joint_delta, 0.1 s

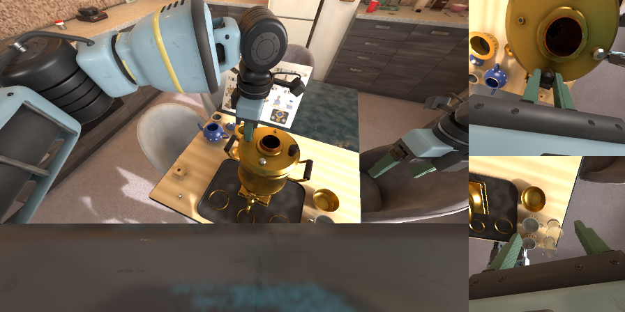R joints 127 85 -98 131 -82 97 -134, 331 -383 1052, 0 -1 -100, 0 -100 1, 88. L joints 115 6 -85 89 96 -96 -23, 439 -40 1074, 1 0 -100, -96 28 -1, 22. Torso joints 467. Base. Head 0 54. Camera 146 0 1375, 58 0 -81, 0 -100 0

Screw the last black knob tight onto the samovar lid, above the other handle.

L489498508501488490236498 B500500500
